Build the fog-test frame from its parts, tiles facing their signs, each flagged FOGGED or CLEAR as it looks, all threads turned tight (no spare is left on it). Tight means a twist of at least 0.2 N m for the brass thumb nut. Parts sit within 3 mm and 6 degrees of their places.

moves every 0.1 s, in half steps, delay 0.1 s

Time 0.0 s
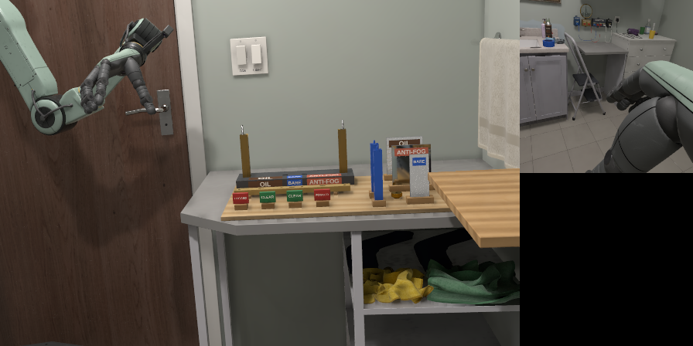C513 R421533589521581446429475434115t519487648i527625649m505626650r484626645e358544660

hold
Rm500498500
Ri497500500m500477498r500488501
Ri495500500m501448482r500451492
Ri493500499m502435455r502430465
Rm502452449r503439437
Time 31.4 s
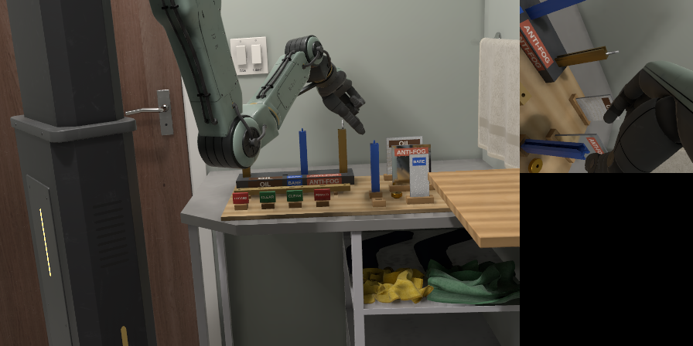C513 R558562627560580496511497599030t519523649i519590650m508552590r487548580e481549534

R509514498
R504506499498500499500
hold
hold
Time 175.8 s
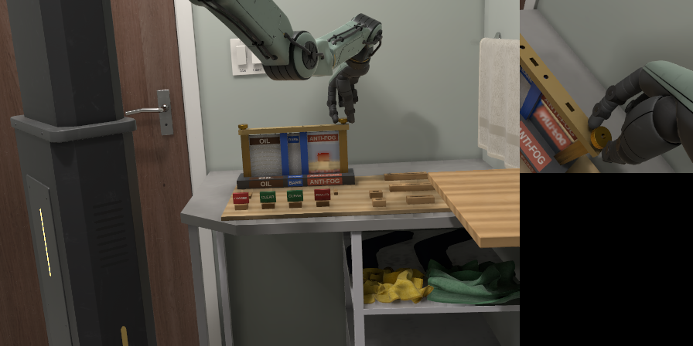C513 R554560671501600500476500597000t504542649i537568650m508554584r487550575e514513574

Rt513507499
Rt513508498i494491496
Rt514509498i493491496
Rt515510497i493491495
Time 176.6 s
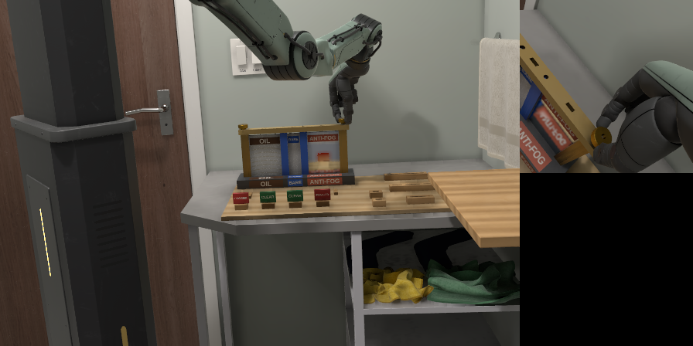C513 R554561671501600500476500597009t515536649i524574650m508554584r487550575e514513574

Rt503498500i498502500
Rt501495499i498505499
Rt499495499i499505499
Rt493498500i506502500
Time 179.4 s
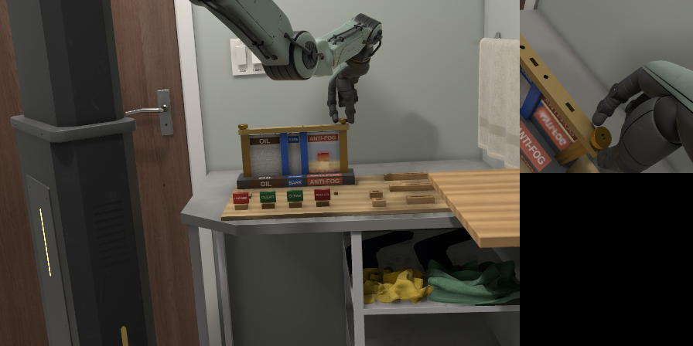C513 R554560671501600500476500597007t503537649i538573650m508554584r487550575e514513574

Rt510513498i493487496
Rt513509500i493490497
hold
Rt512508499i494491497
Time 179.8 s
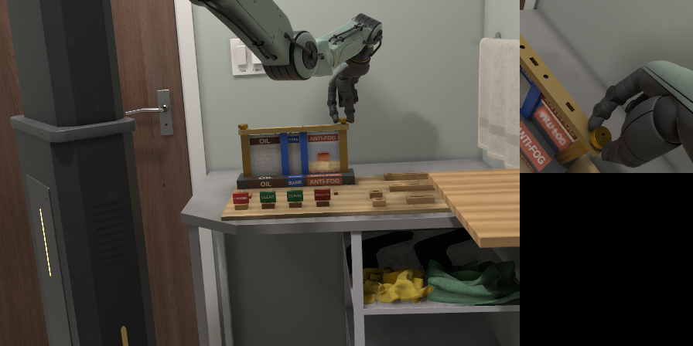C513 R554560671501600500476500597000t505542649i536568650m508554584r487550575e514513574

Rt512508498i493491496
Rt513509497i492491496
Rt514510496i492491495
Rt515512496i493490495
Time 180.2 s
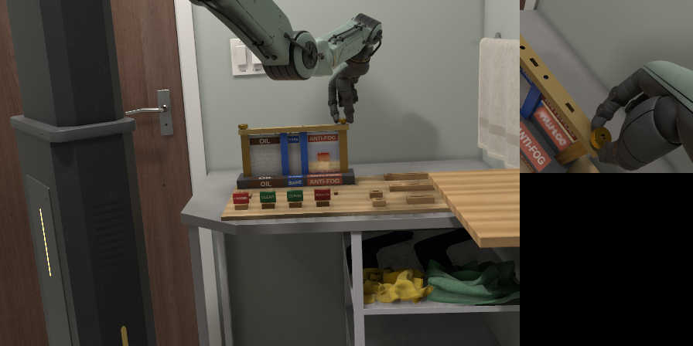C513 R553560671501600500476500597005t508539649i532571650m508554584r487550575e514513574

Rt514514496i494488496
Rt511514496i497487496
Rt504500499i497501500
Rt501497500i499503500
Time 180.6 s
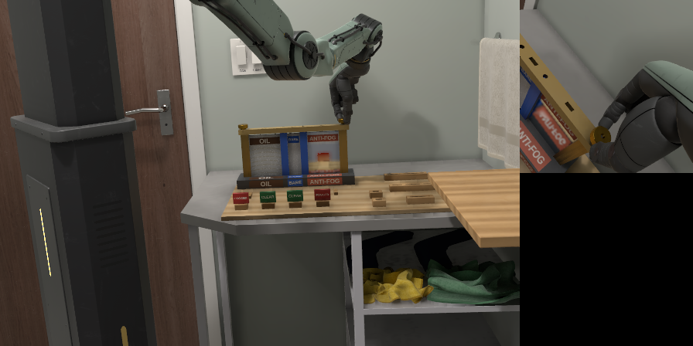C513 R554560671501600500476500597009t521536649i521575650m508554584r487550575e514512574

Rt501495500i499505500
Rt498496500i501504500
Rt492499500i508501500
Rt484504500i514496500
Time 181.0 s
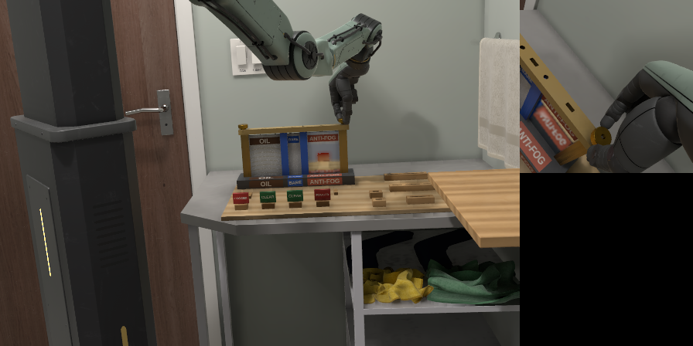C513 R553560671501600500476500597016t521531649i521579650m508554584r487550575e514513574

Rt482509500i516492500
Rt488510499i510491499
Rt499511499i502490498
Rt508513499i495488497
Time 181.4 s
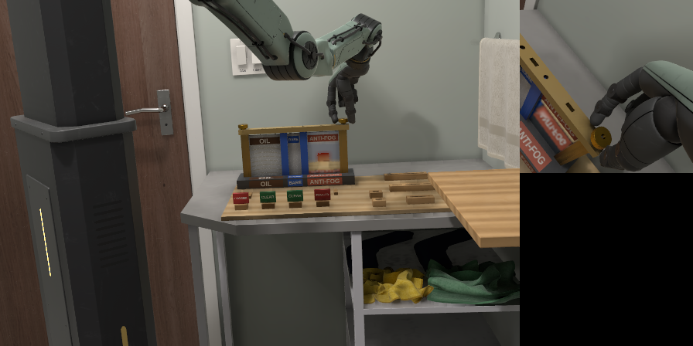C513 R553560671501600500476500597006t502538649i538573650m508554584r487550575e514513574

Rt512513499i493487497
Rt512507500i495492498
Rt512507499i495492497
Rt513507498i494493496
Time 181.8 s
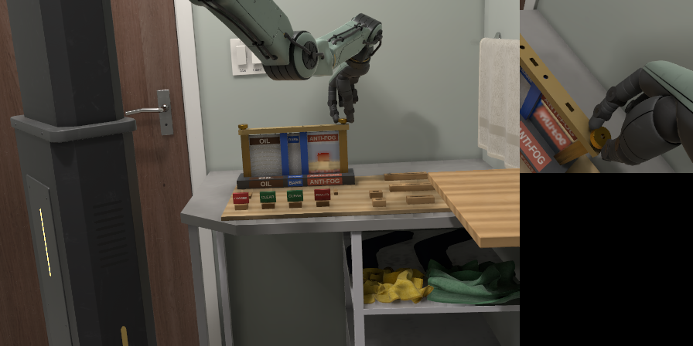C513 R554560671501600500476500597000t505543649i535567650m508554584r487550575e514513574

Rt513508498i493492496
Rt513509497i492492496
Rt514510497i493491496
Rt514512496i494490496
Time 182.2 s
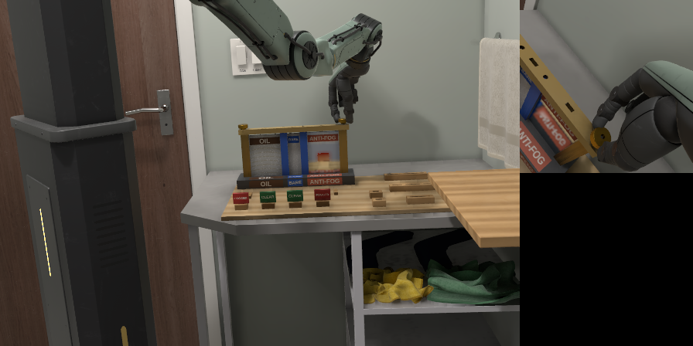C513 R554560671501600500476500597005t510539649i530571650m508554584r487550575e514512574

Rt513513496i496488496
hold
Rt505499499i497502500
Rt503496500i498505500
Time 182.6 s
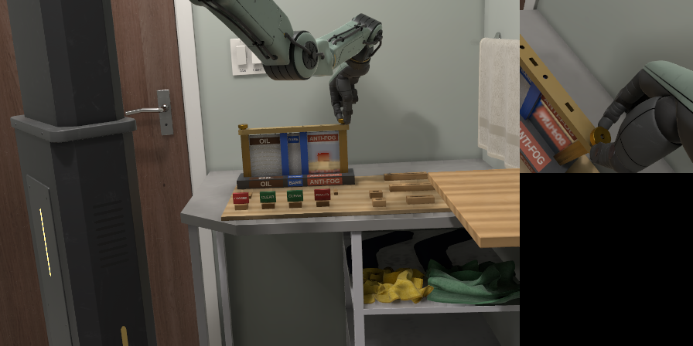C513 R554560671501600500476500597010t519535649i522574650m508554584r487550575e514512574

Rt501496500i499505500
Rt494497500i505503500
R500500500t486501500i512499500
Rt482507500i516494500
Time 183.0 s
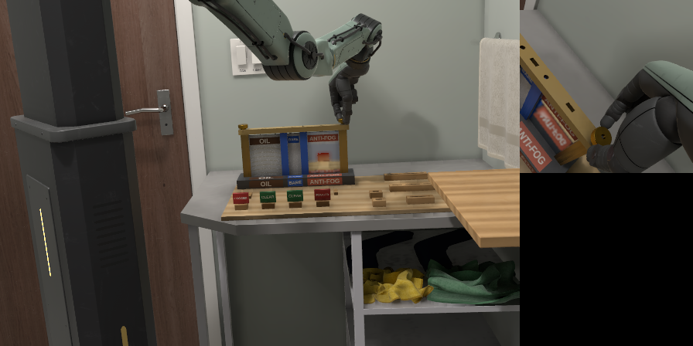C513 R553560671501600500476500597016t520532649i522579650m508554584r487550575e514513574

Rt485509500i514492500
Rt495511499i506491499
Rt505512499i497488498
Rt511514498i492486496
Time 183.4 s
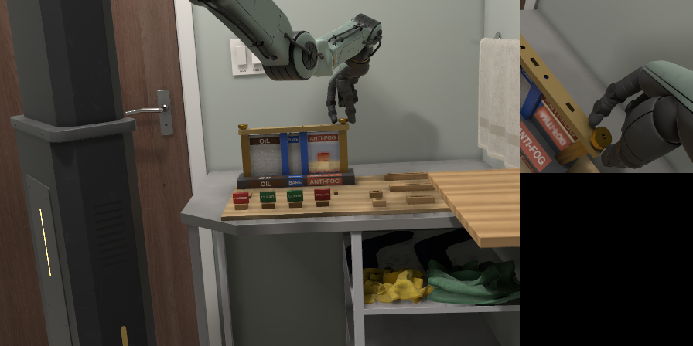C513 R553560671501600500476500597004t502540649i539572650m508554584r487550575e514513574

R500500500t512508500i493490497
Rt512508500
Rt512507499i494492497
Rt513508498i494492496
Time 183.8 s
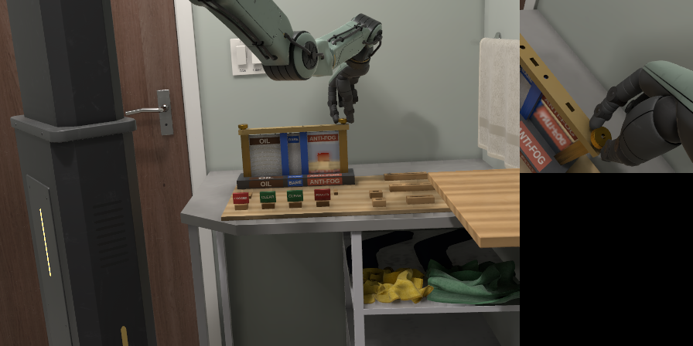C513 R553560671501600500476500597000t505542649i535568650m508554584r487550575e514513574

Rt514509497i493492496
Rt515510496i493491495
Rt515511496i493490495
Rt514513496i494488496
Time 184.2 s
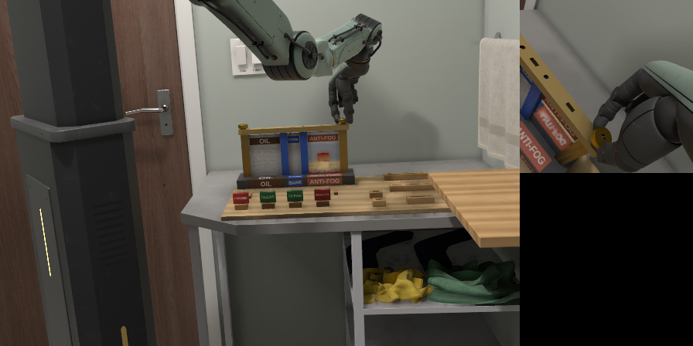C513 R553561671501600500476500597008t512537649i527573650m508554584r487550575e514513574

Ri497487496
Rt505500500i497501500
Rt503497500i499504500
Rt501495500i499505500
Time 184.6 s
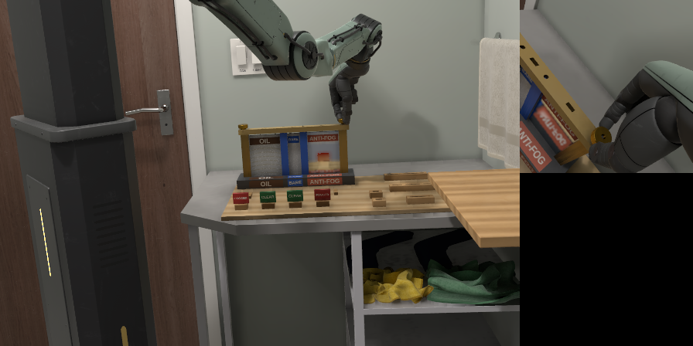C513 R553561671501600500476500597010t520535649i521575650m508554584r487550575e514513574

Rt497497500i502503500
Rt489500500i509500500
Rt483505500i515495500
Rt483509500i516492500
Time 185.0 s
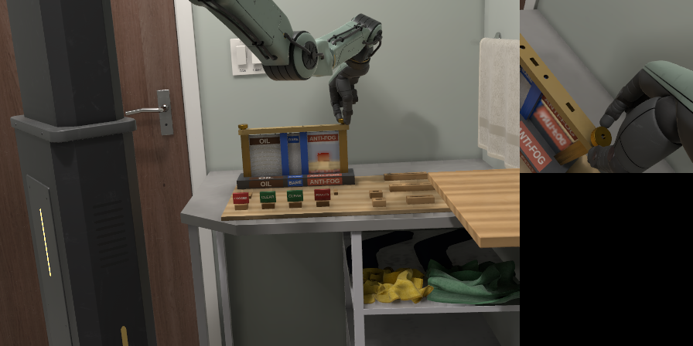C513 R553561671501600500476500597016t517531649i524579650m508554584r487550575e514513574

Rt491510499i509491499
Rt501511499i500490498
Rt510513499i494487497
Rt511513498i493487496
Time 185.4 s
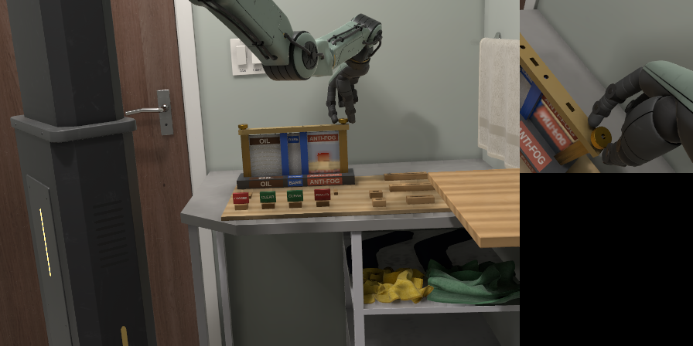C513 R553561671501600500476500597001t503541649i538569649m508554584r487550575e514513574

Rt512508499i494491497
Rt512508499
Rt513507498i493492496
Rt514508498i493492496
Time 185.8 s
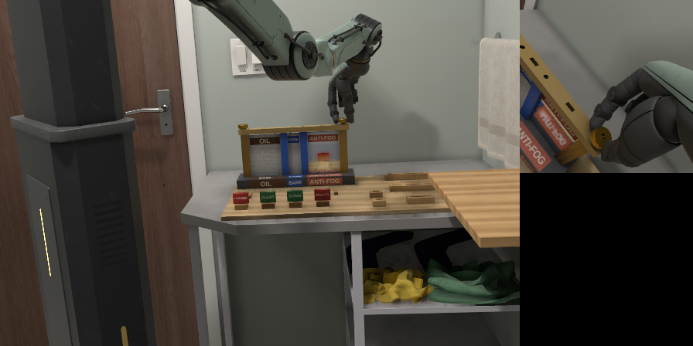C513 R554560671501600500476500597001t506541649i534569650m508554584r487550575e514513574

Rt515509497i493491496
Rt515511497i493490496
Rt514513496i494489496
Rt512514496i495488496
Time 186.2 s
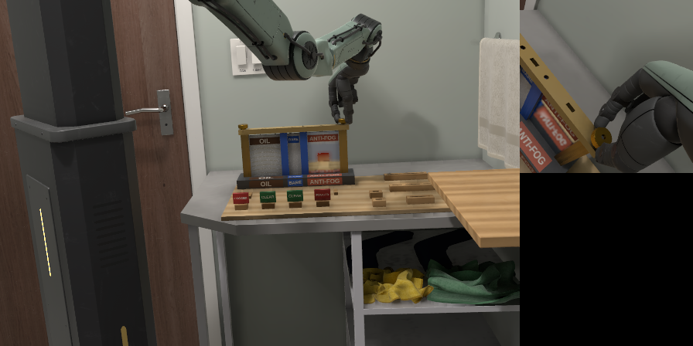C513 R553561671501600500476500597008t512536649i528573650m508554584r487550575e514513574

Rt510516495
Rt502499499i498503500
Rt500496499i499505499
Rt497496500i500505500
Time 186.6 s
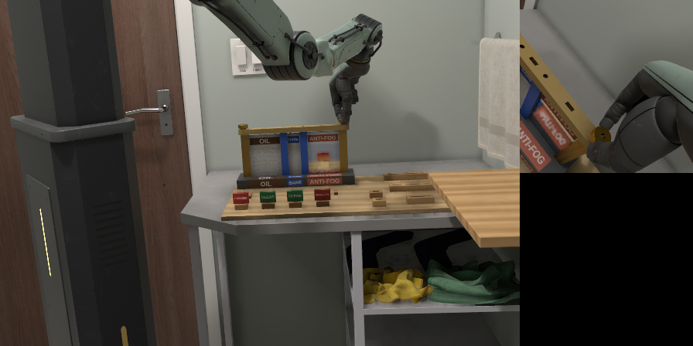C513 R554561671501600500476500597011t523535649i521575650m508554584r487550575e514513574

Rt492498500i506502500
Rt485503500i513498500
Rt483508500i517493500
Rt487509500i512491500
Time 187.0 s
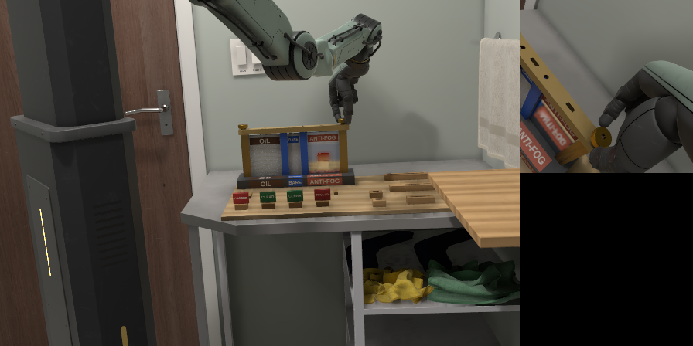C513 R553561671501600500476500597015t514532649i527579650m508554584r487550575e514513574

Rt497510500i504490499
Rt506512499i496488497
Rt511513498i493486496
Rt512508499i494491497
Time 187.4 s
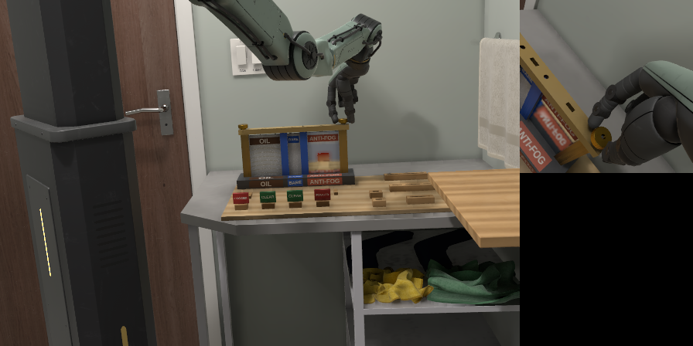C513 R554561671501600500476500597000t504542649i537567649m508554584r487550575e514513574

Ri494492497
Rt512507499i494493497
Rt513508498i494492496
Rt513509497i493492496
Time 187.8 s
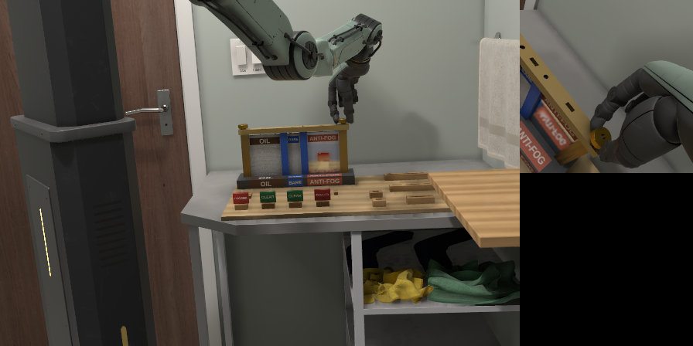C513 R554560671501600500476500597002t507541649i534569650m508554584r487550575e514513574

Rt514510496i493491495
Rt513512496i493490496
Rt512513496i495489496
Rt510515496
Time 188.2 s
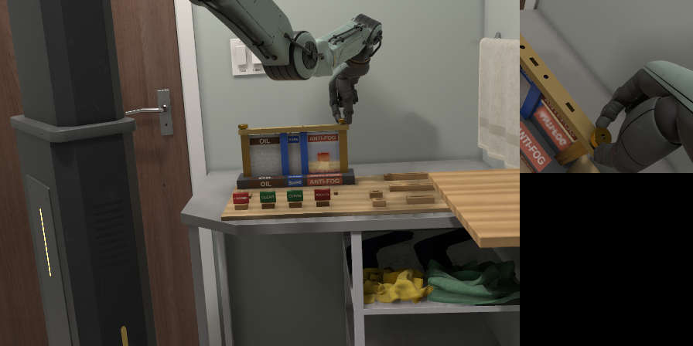C513 R554561671501600500476500597008t515536649i525573650m508554584r487550575e514513574

Rt505499499i498502500
Rt503496499i499505500
Rt502496500i499505500
Rt496497500i503503500
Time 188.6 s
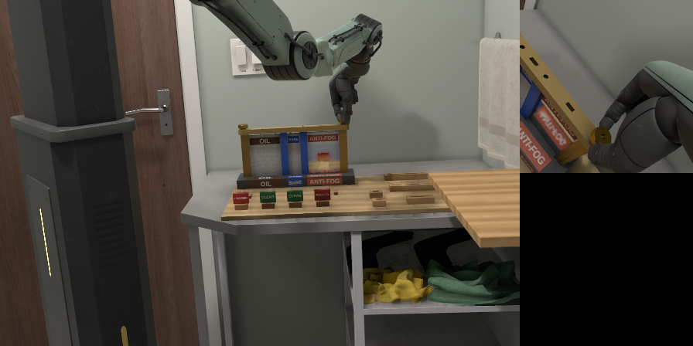C513 R554561671501600500476500597012t521534648i521577650m508554584r487550575e514513574

Rt488501500i510500500
Rt483506500i516495500
Rt484509500i515492500
Rt492510500i507491499
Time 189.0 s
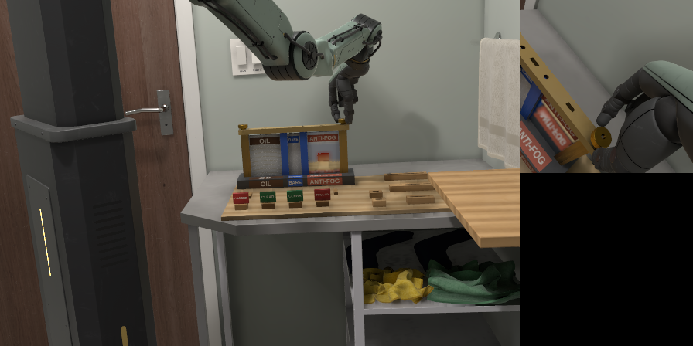C513 R553561671501600500476500597014t511533649i531578650m508554584r487550575e514513574

Rt502512499i498489498
Rt510513499i493486497
Rt513509500
Ri495491497
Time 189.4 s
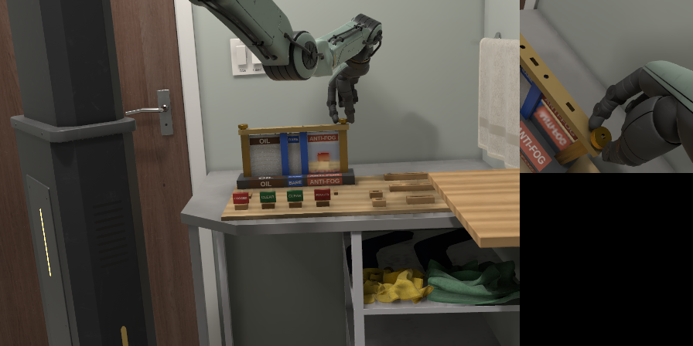C513 R554560671501600500476500597000t504543649i536568650m508554584r487550575e514513574

Rt512508499i494492497
Rt512508498i493492496
Rt514508497i493492496
Rt515510496i493491495
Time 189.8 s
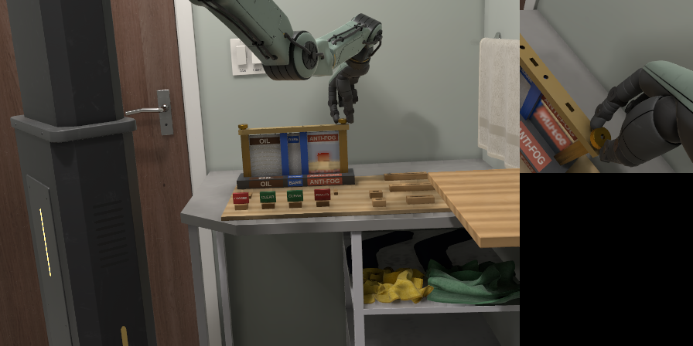C513 R553560671501600500476500597002t507541649i533570650m508554584r487550575e514513574

Rt515511496i493490495
Rt514513496i494489496
Rt512514496
Rt506500500i497501500
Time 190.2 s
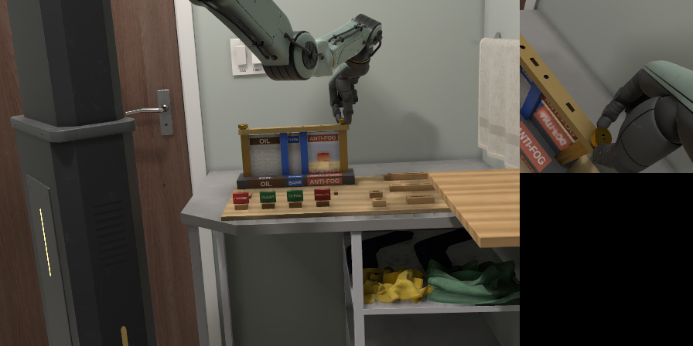C513 R553561671501600500476500597009t516536649i524574650m508554584r487550575e514513574

Rt503498500i498503500
Rt502495500i499505500
Rt498496500i501504500
Rt491499500i508501500
